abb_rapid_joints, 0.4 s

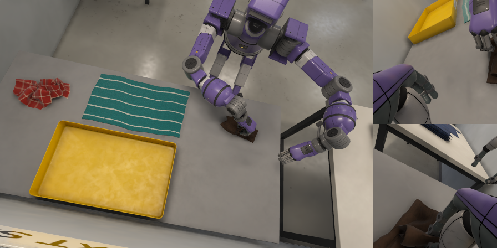R joints 111 6 -71 77 85 -69 -21, 524 154 853, 0 0 -100, 6 100 0, 3, tips 16 27 124, 23 44 123, 4 46 125, -12 47 122. L joints 128 64 -82 71 112 -73 -43, 596 370 927, 0 0 -100, -68 74 0, 56, tips 15 -11 125, 21 -83 125, 4 -82 125, -12 -83 122. Torso joints 290. Base. Camera 1041 -87 1882, -38 -3 -93, -37 92 12
T_ROB_R: MoveAbsJ [110.9,6.0,-70.6,77.0,84.5,-69.0,-20.7], vmax, fine, tool0;
T_ROB_R: g_MoveTo 2.8;
T_ROB_R: Set_thumb [16.1,26.8,123.9];
T_ROB_R: Set_index [22.5,43.6,123.3];
T_ROB_R: Set_middle [3.8,45.7,124.8];
T_ROB_R: Set_ring [-12.5,47.3,121.9];
T_ROB_L: MoveAbsJ [128.4,64.0,-82.2,70.6,112.1,-72.6,-42.5], vmax, fine, tool0;
T_ROB_L: g_MoveTo 56.4;
T_ROB_L: Set_thumb [14.8,-11.0,124.8];
T_ROB_L: Set_index [21.2,-82.7,125.4];
T_ROB_L: Set_middle [4.0,-82.1,125.1];
T_ROB_L: Set_ring [-12.3,-82.6,121.6];
Set_torso [289.8];
Set_base [0.0,0.0,0.0];

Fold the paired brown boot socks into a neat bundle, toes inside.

T_ROB_R: MoveAbsJ [109.2,5.2,-71.2,75.3,84.0,-67.9,-23.0], vmax, fine, tool0;
T_ROB_R: g_MoveTo 0.0;
T_ROB_R: Set_thumb [17.1,51.2,115.7];
T_ROB_R: Set_index [18.9,34.5,119.0];
T_ROB_R: Set_middle [5.1,40.1,121.5];
T_ROB_R: Set_ring [-12.5,47.5,121.9];
T_ROB_L: g_MoveTo 56.6;
T_ROB_L: Set_thumb [14.9,-11.1,124.8];
T_ROB_L: Set_index [20.9,-83.1,124.6];
T_ROB_L: Set_middle [4.4,-82.3,125.7];
T_ROB_L: Set_ring [-12.2,-82.4,121.4];
Set_base [-0.1,0.1,0.0];
